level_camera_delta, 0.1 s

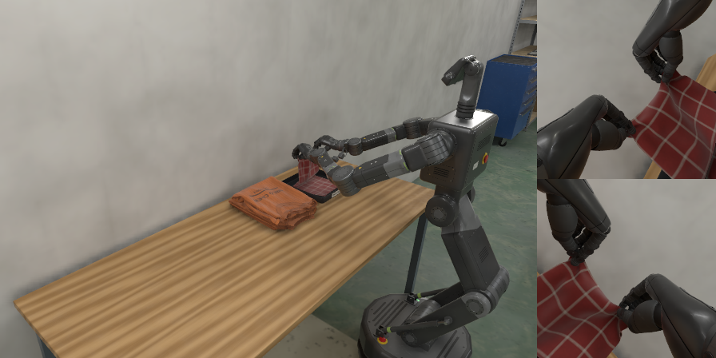R 263 823 2073, -53 70 47, -67 -69 26, 0, tips 20 44 123, 20 59 127, 3 48 124, -12 47 122, -28 49 109. L 171 824 1971, -44 74 52, 13 62 -77, 0, tips 14 -56 119, 22 -50 125, 4 -54 127, -13 -47 121, -28 -49 109. Base. Camera 992, 1 43 90, 100 -2 0

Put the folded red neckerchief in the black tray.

R497505502499500499500t500531481i499472487m501493496r500501500l500500500 L498505502499500499500t503497499i498509496m501508496r500500500l500500500 B500500500
